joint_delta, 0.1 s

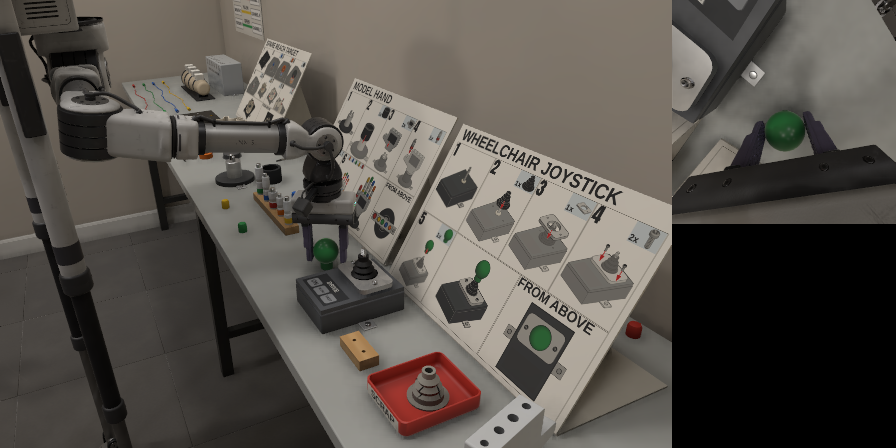R joints 106 87 -99 91 87 -81 -60, 510 -477 28, 0 0 -100, -71 70 0, 52. Torso joints 653. Base. Camera 7 -1273 541, 50 75 -43, 82 -57 -4

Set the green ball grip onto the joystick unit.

R500500500500500500500484 B500500500
